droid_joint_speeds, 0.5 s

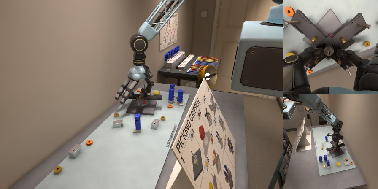R joints 60 72 46 109 -84 43 -23, 607 -239 89, 1 0 -100, 47 88 0, 33, tips 0 -30 158, 30 125 157, 0 26 160, -30 125 156. Torso joints 693. Camera 173 515 505, 44 -79 -43, -88 -47 -4

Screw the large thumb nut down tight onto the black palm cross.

[0.00, 0.00, -0.01, 0.04, -0.03, -0.01, 0.05, 0.80, 0.000, 0.000, 0.000, 0.000, 0.000, 0.000, 0.000, 0.003, 0.001, 0.000, 0.000, 0.000, 0.001]
